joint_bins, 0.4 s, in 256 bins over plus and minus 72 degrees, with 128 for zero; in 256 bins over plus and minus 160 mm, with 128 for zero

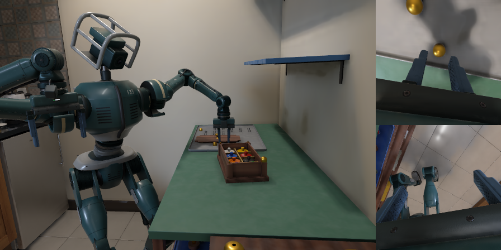R joints 115 62 -86 114 -68 109 -125, 372 -273 270, 0 0 -100, 0 -100 0, 110. L joints 58 123 -83 119 96 -65 -48, 190 540 52, 0 0 -100, 69 72 0, 36. Torso joints 310. Base. Camera 1141 -403 443, -78 58 -22, 60 79 -5

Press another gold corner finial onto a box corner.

128 128 128 128 128 128 128 255 128 127 126 128 127 130 127 83 128 128 128 128
